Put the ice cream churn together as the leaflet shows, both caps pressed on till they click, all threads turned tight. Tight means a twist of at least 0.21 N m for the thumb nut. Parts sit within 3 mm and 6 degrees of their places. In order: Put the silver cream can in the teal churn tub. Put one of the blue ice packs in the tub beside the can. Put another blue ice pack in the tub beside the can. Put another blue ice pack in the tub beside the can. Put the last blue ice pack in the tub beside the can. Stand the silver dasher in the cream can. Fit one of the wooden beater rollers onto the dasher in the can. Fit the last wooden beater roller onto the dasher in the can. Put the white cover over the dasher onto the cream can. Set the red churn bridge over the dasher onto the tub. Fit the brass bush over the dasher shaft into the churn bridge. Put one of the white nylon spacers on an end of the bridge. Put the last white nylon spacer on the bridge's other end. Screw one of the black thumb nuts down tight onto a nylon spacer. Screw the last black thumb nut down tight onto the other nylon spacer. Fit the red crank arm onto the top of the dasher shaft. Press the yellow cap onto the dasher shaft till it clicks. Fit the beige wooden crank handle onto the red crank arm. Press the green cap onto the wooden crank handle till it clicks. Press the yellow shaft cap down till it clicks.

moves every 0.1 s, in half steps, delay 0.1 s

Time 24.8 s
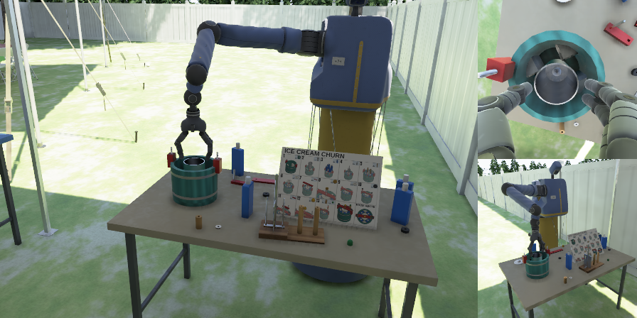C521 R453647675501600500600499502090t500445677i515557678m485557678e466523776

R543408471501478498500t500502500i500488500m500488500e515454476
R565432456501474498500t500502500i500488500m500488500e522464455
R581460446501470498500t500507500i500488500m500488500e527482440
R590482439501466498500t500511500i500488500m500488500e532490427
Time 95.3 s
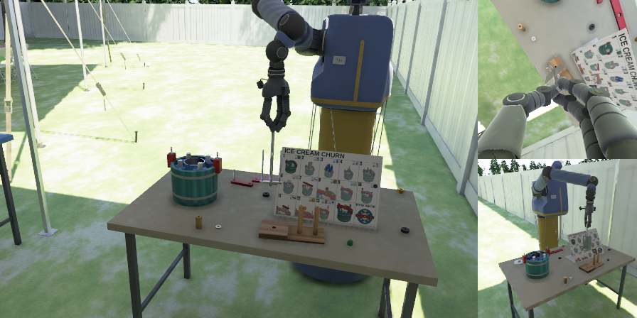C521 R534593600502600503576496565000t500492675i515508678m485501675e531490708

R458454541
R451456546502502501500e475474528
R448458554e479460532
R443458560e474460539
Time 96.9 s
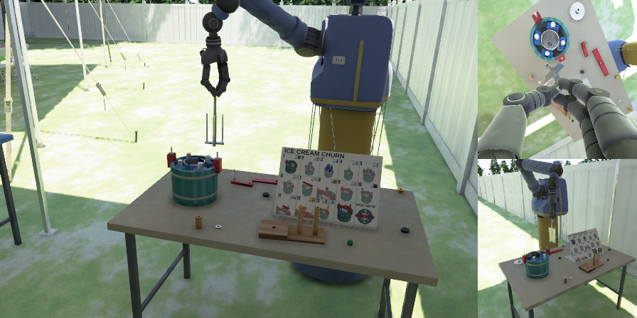C521 R477574652504600507578493562000t500492675i515508678m485501675e496469753

R439496560e477506527
R446496553503502499500e481508524
R452494549e485506520
R460494541
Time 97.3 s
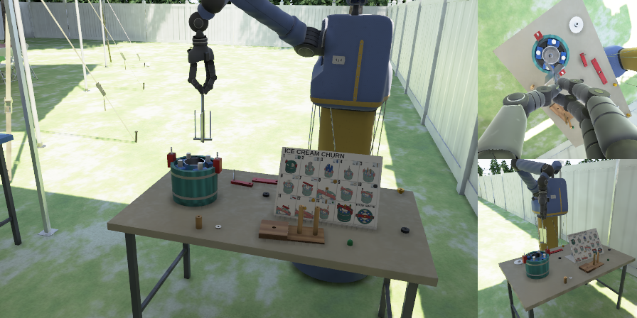C521 R464574664505600508579491560000t500492675i515508678m485501675e490469762

R467494536
R475494528
R481496522502500501500
R489504515
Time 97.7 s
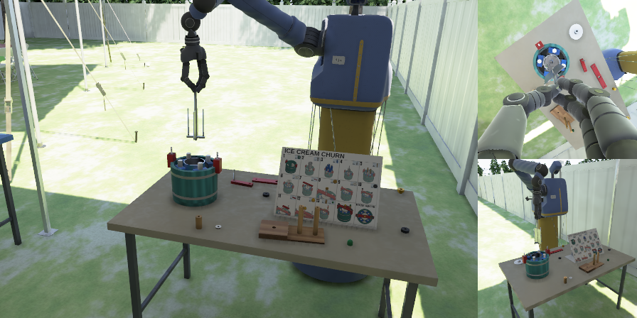C521 R457574671505600509579491560000t500492675i515508678m485501675e487469768

R493516510
R497542507
R499566506
R502574505
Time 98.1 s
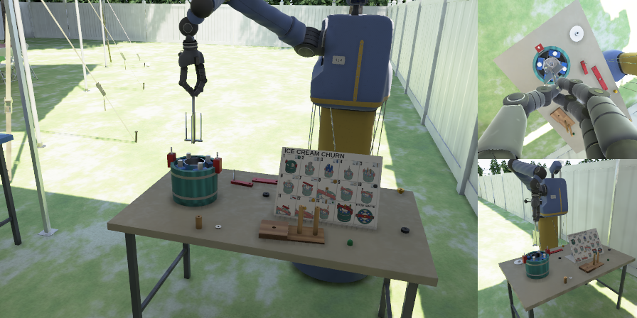C521 R455580673505599510579491560000t500492675i515508678m485501675e485472769

R501562503
R504534502
R505510502499502502500
R505496502
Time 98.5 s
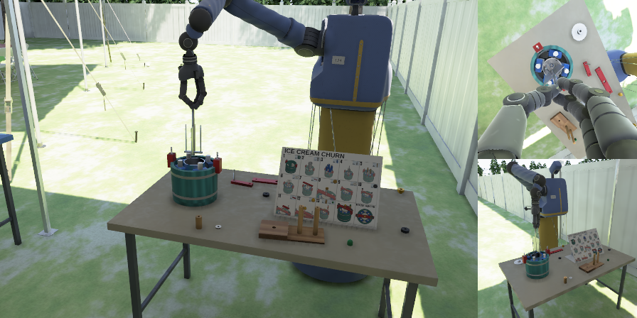C521 R454592673504599510579491560000t500492675i515508678m485501675e482479768

hold
Rt500520489i500476487
hold
hold
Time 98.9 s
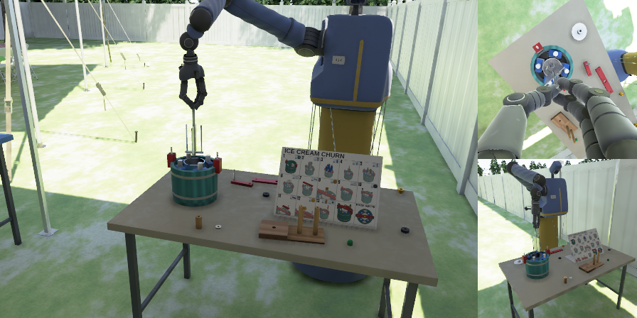C521 R454592673504599510580491560000t500492675i515508678m485501675e481479769

hold
R504502502500502500500
R502508501502504501500
R501512503503506499500
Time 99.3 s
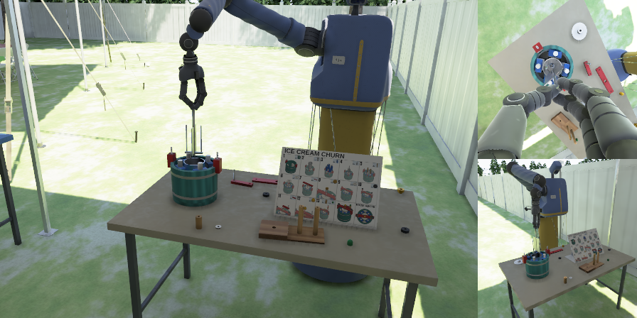C521 R454593673504599510580491559000t500492675i515508678m485501675e481479768

R501510503503506499500
R499510502502506501500
R499508502502504501500
R501506503502504501500
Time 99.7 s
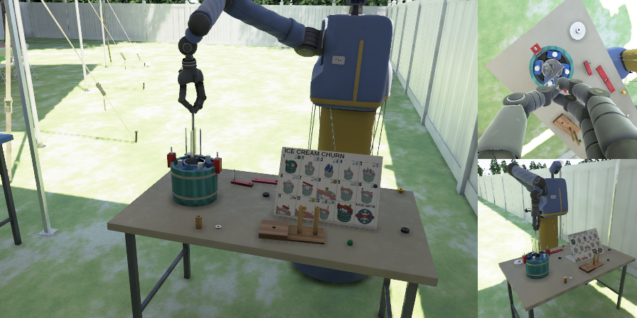C521 R453597673505599511583490555000t500492675i515508678m485501675e481482766

R501504503502506501500
R502500501
R502498501
R504498502
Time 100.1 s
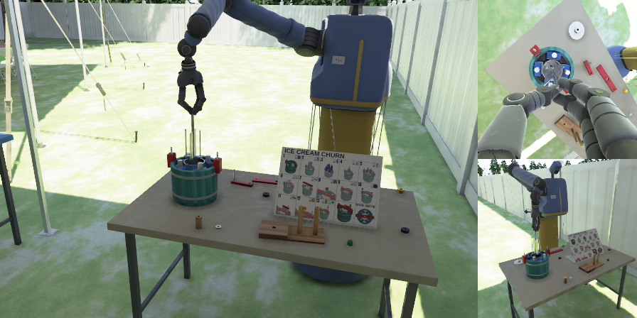C521 R453598673505599512584489553000t500492675i515508678m485501675e481483765

hold
hold
hold
R504496502t500519490
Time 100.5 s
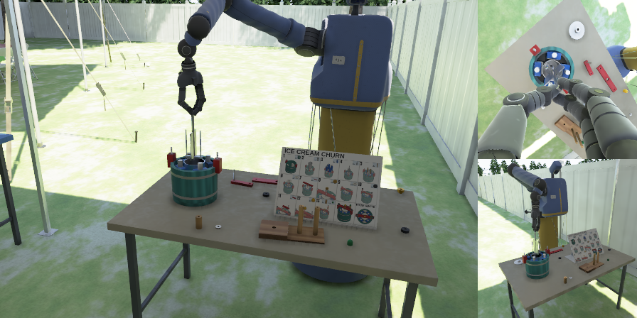C521 R453599673505599512584489553000t500492675i515508678m485501675e481483765

R504498502
R503500503
R503500503499502497500
R503500503
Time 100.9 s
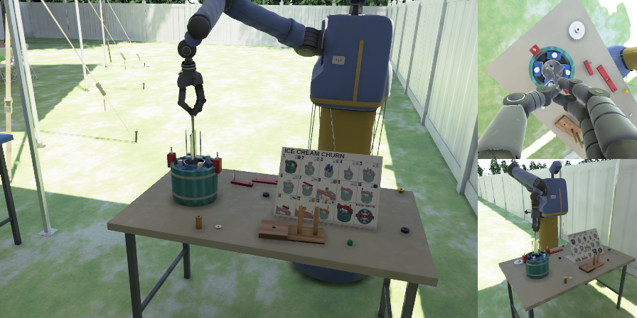C521 R453599673505599512584489553000t500492675i515508678m485501675e481484765

R503500503
R505500502
R505500502
R504502502498500499500
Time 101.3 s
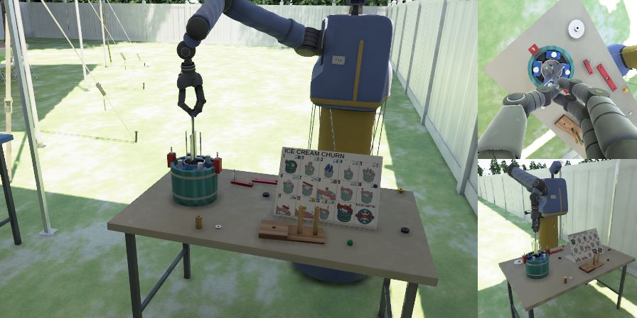C521 R453600673507599512584488552000t500492675i515508678m485501675e480484766

R504504502
R503506503
R504508502
hold
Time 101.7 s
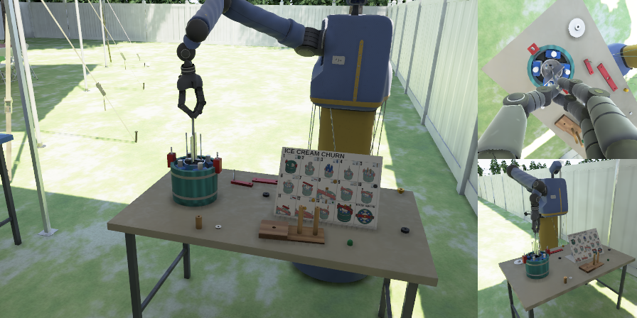C521 R453602673507599511584488552000t500492675i515508678m485501675e479486766

R504498502
hold
R504496502
Ri500475486
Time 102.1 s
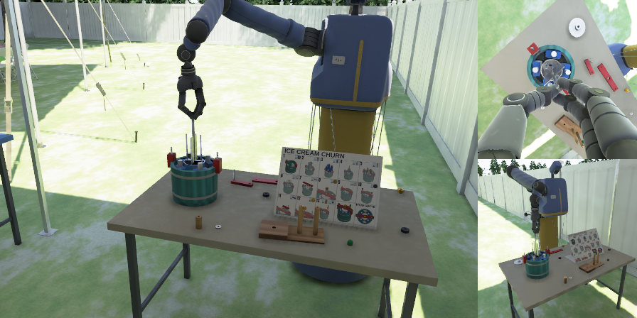C521 R453603673507599511584488552000t500492675i515508678m485501675e479486766

hold
R502494501
R503494499
hold
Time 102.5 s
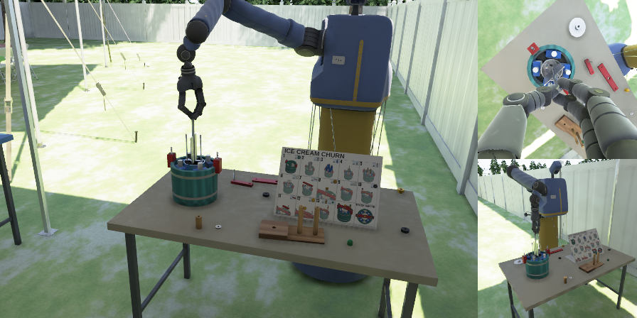C521 R453603673507599511584488552000t500492675i515508678m485501675e479486766

hold
hold
R503508503t500514493i500479489m500491495
R503524503t500510496i500482491m500494497
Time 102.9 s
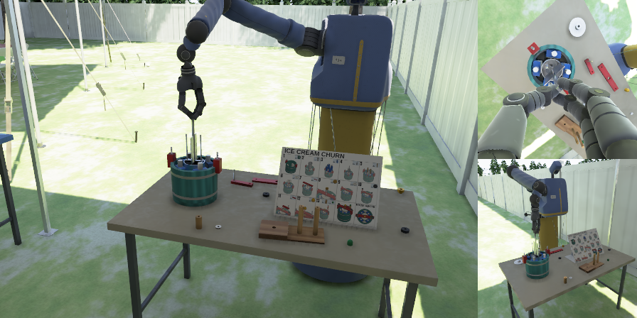C521 R453604673507599511584488552000t500492675i515508678m485501675e479486766

R504540502t500508497i500484492m500496498
R504548502t500506498i500485493m500497499
R504558502t500506498i500486493m500498499
R504566502t500505498i500487494m500498499e488556484
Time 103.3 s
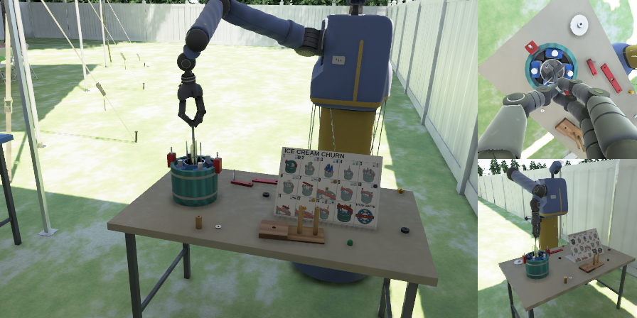C521 R453613673507599511584488552000t500491676i515508678m485502676e478491765

R503566503i500488494m500499499e485566485
R503562503t500505498i500489495
R503552503
R504540502t500504498i500490495
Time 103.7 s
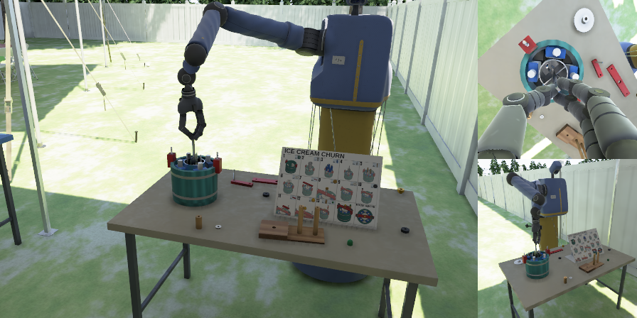C521 R453628673507599511584488552000t500490676i515508678m485503676e475501764

R504528502m500499500
R504522502e497536488
R504516502e495538491
R501512503i500490496e497530492
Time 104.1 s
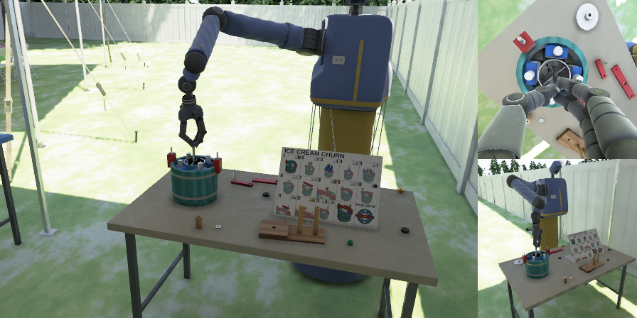C521 R453635673507599511584488552000t500490676i515508678m485503676e474507763

R501508503e500520489
R504506502e501520487
Re503512488
hold
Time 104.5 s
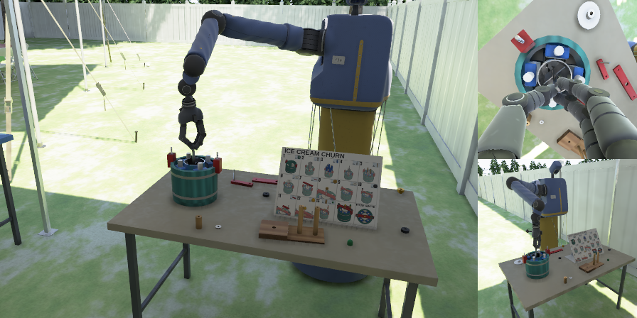C521 R453638673507599511584488552000t500490676i515508678m485503676e473510763

hold
hold
R501496503t500503499i500493497
Rt500501500i500498499m500499500
R504496502t500499500i500501500m500501500
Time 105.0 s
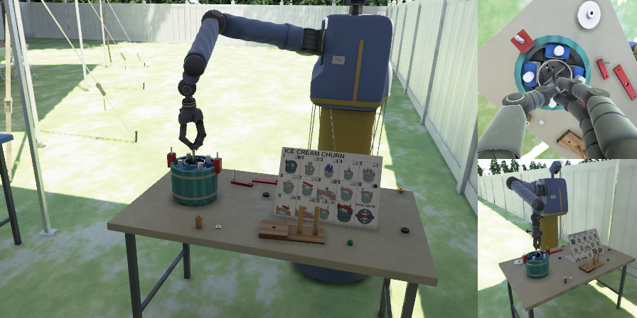C521 R453638673507599511584488552000t500490676i515508678m485503676e473510763

Rt500498500i500502500m500503500
Rt500497500i500503500m500504500
Rt500496499i500504499m500505500
Rt500490500i500510499m500513501
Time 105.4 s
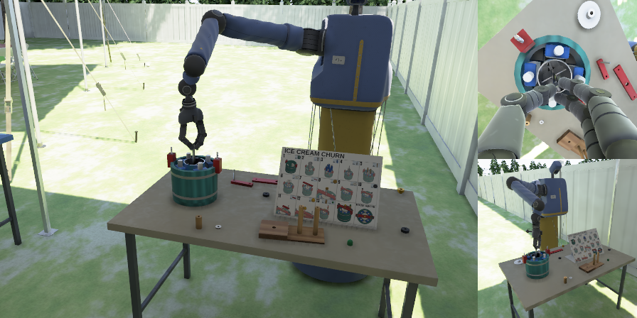C521 R453638673507599511584488552000t500487676i515511679m485505676e473510763

Rt500492501m500513502
Rt500495500
Rm500505501
Rt500499500m500503500
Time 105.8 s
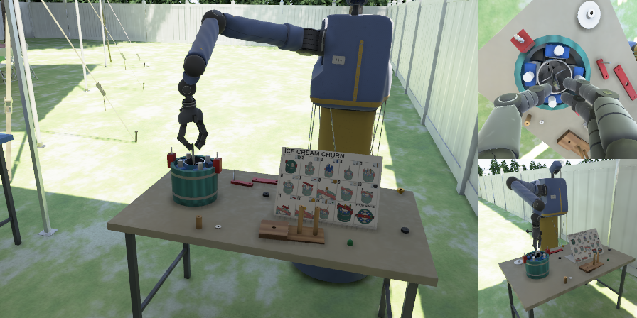C521 R453638673507599511584488552018t500479676i515520678m485518678e473510763

Rm500502500
hold
hold
R502470501
R508446497t500499500i500501500m500501500
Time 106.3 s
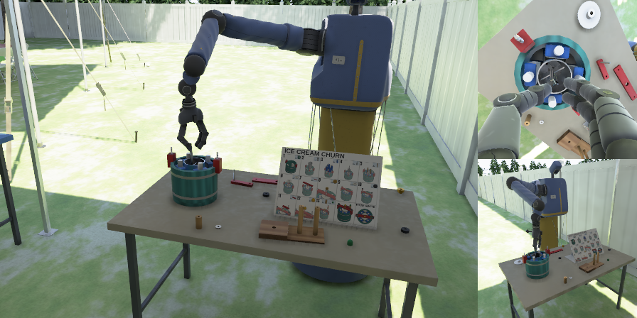C521 R453638673507599511584488552020t500478677i515521678m485520678e473510763

R536442479500498500500
R567458457500494500500
R586480439499492502500
R589500436499492502500e534502438
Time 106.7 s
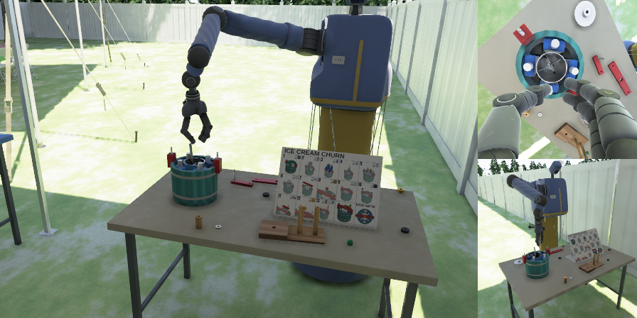C521 R460628668507599510583488554022t500477677i515521678m485521678e475506761

R592510435497492501500e534508437
R591512437498492499500e534516437
R591514437498492499500e537516435
R591516437497492501500e539518436
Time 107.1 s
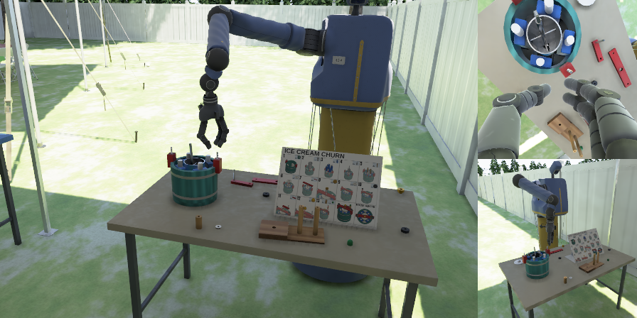C521 R478630654505599510580490559022t500477677i515521678m485521678e482506749

R591518437497492501500e541522437
R591518437496494500500e544524434
R592518435496492498500e549522434
R591518437498492499500e554524432
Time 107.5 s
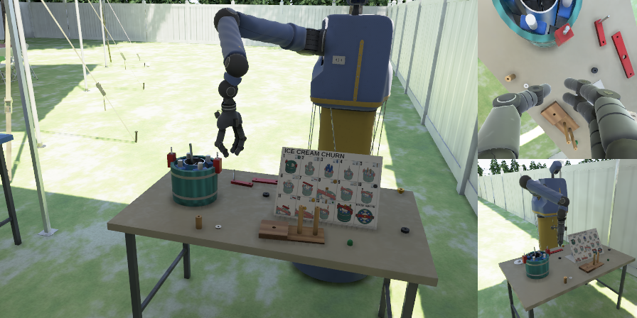C521 R497634641504600509577491563022t500477677i515522678m485521678e490508736

R589516436497492501500e555526435
R590520439496492500500e557526435
R589518436496492500500
R591518437497492501500
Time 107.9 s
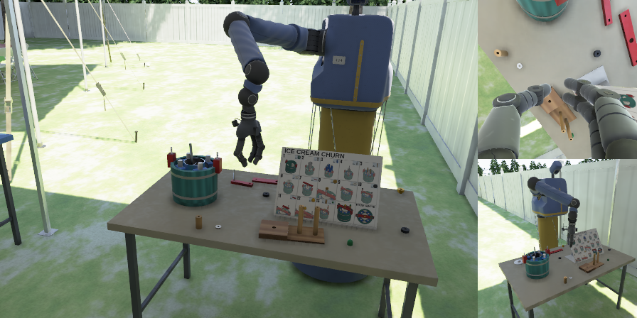C521 R515639627504600508573492568022t500477677i515522678m485521678e502512723

R591520437497492501500
R589520436496494500500
R588522438496494500500
R590524439496492500500e589534436
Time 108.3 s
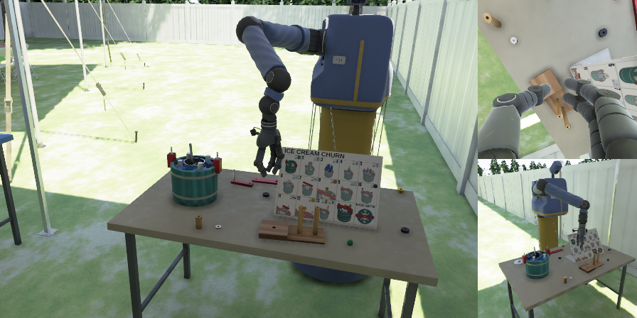C521 R534644613503600507569493572022t500477677i515522678m485521678e516517710

R590526439497492501500
R587530440497492501500
R582538442496492500500
R575546450496492500500
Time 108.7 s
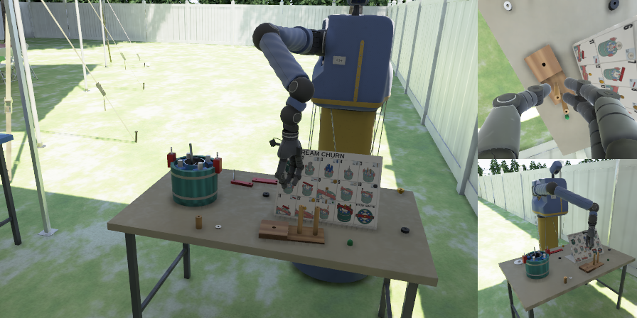C521 R552650599503600506565494576022t500477677i515522678m485521678e535524697

R549548469
R523544488
R503526499
R501510503
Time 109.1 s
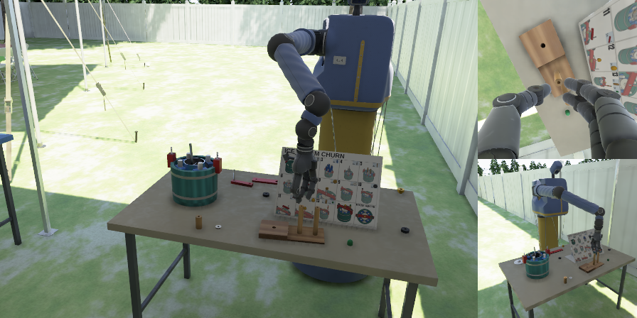C521 R563661592503600505562495578022t500477677i515522678m485521678e547533691

hold
hold
hold
hold
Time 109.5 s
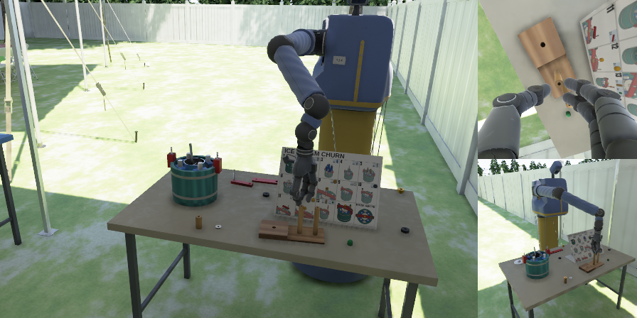C521 R563662592503600504562495578022t500477677i515522678m485521678e547534691

R501498503
hold
hold
hold
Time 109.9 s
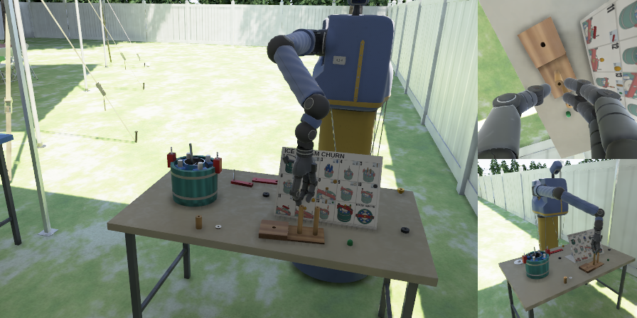C521 R563662592503600504562495578022t500477677i515522678m485521678e547534691

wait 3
R500516504
R500534504
R503540503
R504530502
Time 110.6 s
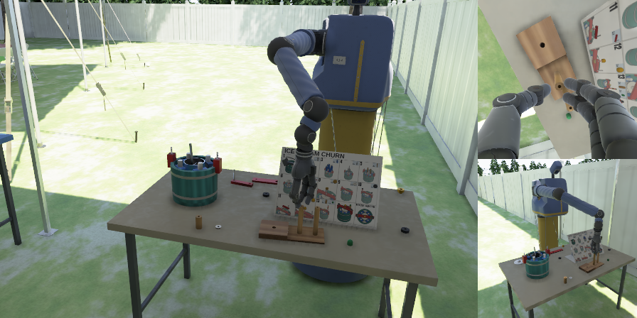C521 R562666592503600504562495578022t500477677i515522678m485521678e548537691

R503516503500500500500
hold
hold
Rt500504500i500496500m500496500
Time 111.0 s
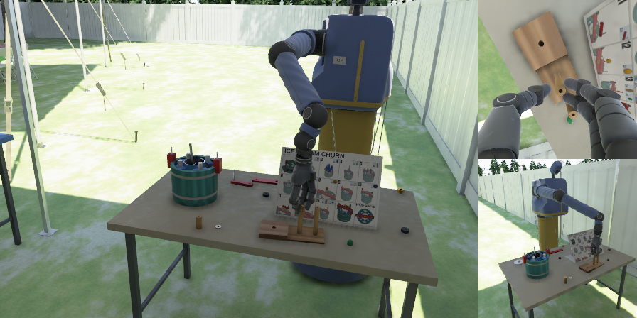C521 R563671592503600504562495578022t500477677i515522678m485521678e549540691

Rt500505500
Rt500505500i500496500m500496500
Rt500505500i500496500m500495500
Rt500505500i500496500
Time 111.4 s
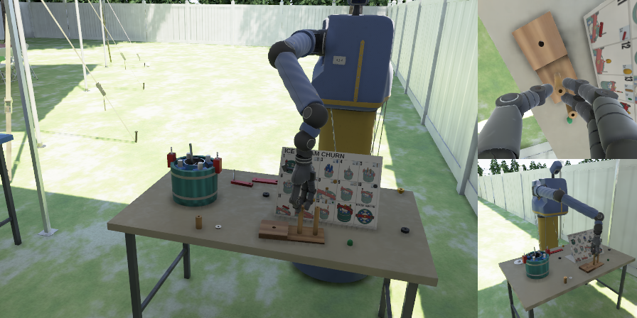C521 R563670592503600504562495578014t500481677i515518678m485518678e549540691

Rt500505500i500496500m500495500
Rt500501500i500495500m500500501
Rt500503499i500498499m500498499
Rt500507497i500496498m500495498
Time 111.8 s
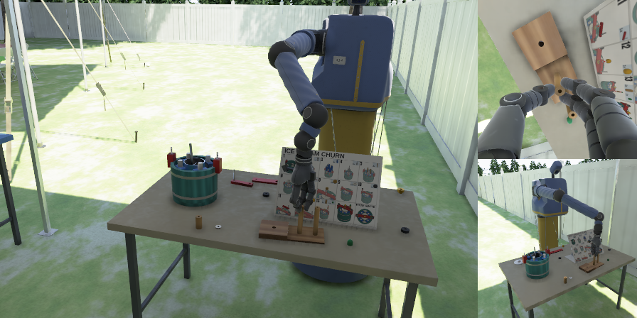C521 R563670592503600504562495578007t500485677i515515678m485515679e549540691

Rt500510496i500495498m500493497
Rt500507497i500496498m500495498
Rt500507497i500494498m500494498
Rt500507497
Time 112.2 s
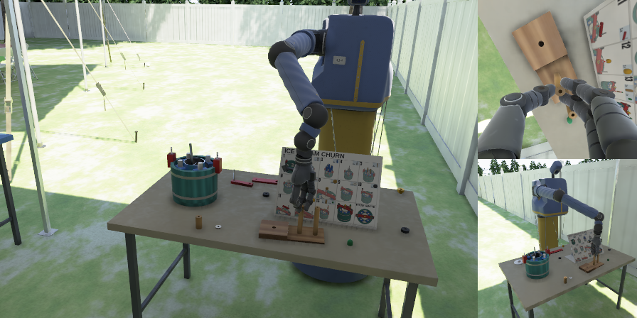C521 R563670592503600504562495578005t500486676i515514678m485514678e549540691

hold
Rt500508497m500494498
R502492501
R504472502i500493498m500493498
R500446504
R487422514m500493497
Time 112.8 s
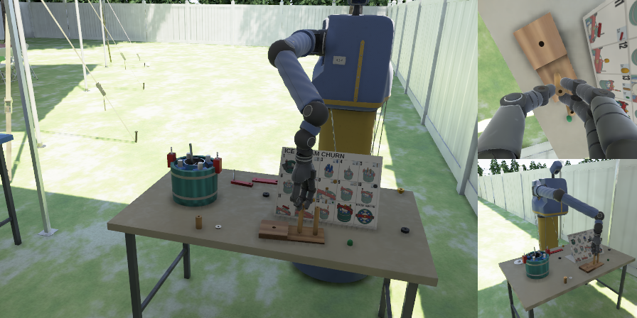C521 R563667592503600504562495578005t500486676i515514678m485513678e548539691

R473412525t500509496i500493497e464440517
R452420540e444440528
R435434552501502498500t500510496i500492497e428452538
R424444558m500493497e423458545
